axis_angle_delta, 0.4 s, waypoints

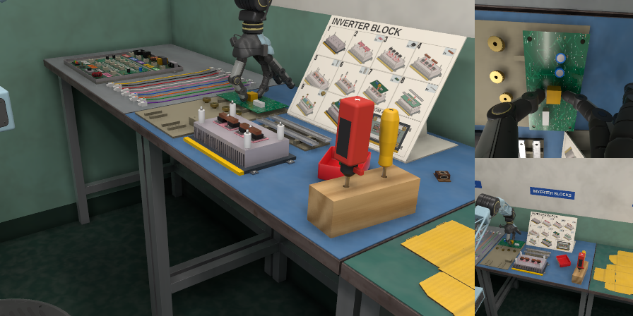R 875 -24 36, 0 1 -100, 99 -10 0, 32, tips 0 -28 176, 30 124 157, 0 26 178, -30 124 157. Base. Camera -87 -1140 457, 58 71 -40, 78 -63 0

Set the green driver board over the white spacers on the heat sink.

position: 0.0 0.0 0.0; rotation: -0.09 -0.97 -0.23 0.1; gripper: 2.3; thumb: 0.0 0.4 0.0; index: 0.0 0.0 -0.1; middle: 0.0 -0.5 0.0; ring: 0.0 0.0 0.0
base: 0.0 0.0 0.0
